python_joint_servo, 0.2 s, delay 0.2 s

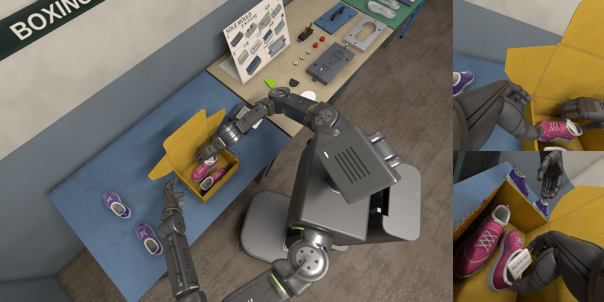R joints 41 40 -58 120 35 -71 19, 473 -84 85, 12 -12 -99, 72 70 0, 59, tips 12 4 104, 18 76 105, 3 74 105, -10 75 102, -23 75 92. L joints 76 55 -95 104 106 -21 41, 520 81 163, -23 -79 -57, -97 20 13, 49, tips 12 -8 105, 18 -70 106, 3 -70 106, -10 -71 103, -23 -72 92. Torso joints 732. Base. Camera 280 266 1084, 12 -38 -92, -95 -31 1
right.servo_j([0.710, 0.701, -1.013, 2.089, 0.615, -1.242, 0.323])
right.gripper.move(0.059)
right.move_thumb(0.012, 0.004, 0.104)
right.move_index(0.018, 0.076, 0.105)
right.move_middle(0.003, 0.074, 0.105)
right.move_ring(-0.010, 0.075, 0.102)
right.move_little(-0.023, 0.075, 0.092)
left.servo_j([1.327, 0.961, -1.652, 1.813, 1.842, -0.368, 0.723])
left.gripper.move(0.049)
left.move_thumb(0.012, -0.008, 0.105)
left.move_index(0.018, -0.070, 0.106)
left.move_middle(0.003, -0.070, 0.106)
left.move_ring(-0.010, -0.071, 0.103)
left.move_little(-0.023, -0.072, 0.092)
torso.move(0.732)
base.move(0.000, 0.000, 0.000)

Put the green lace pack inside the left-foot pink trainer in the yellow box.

right.servo_j([0.778, 0.777, -1.001, 2.231, 0.681, -1.248, 0.393])
right.move_thumb(0.013, 0.003, 0.104)
right.move_middle(0.003, 0.075, 0.105)
right.move_ring(-0.010, 0.076, 0.102)
right.move_little(-0.023, 0.077, 0.091)
left.servo_j([1.327, 0.961, -1.653, 1.814, 1.839, -0.367, 0.726])
left.gripper.move(0.050)
left.move_thumb(0.013, -0.008, 0.105)
left.move_index(0.018, -0.071, 0.105)
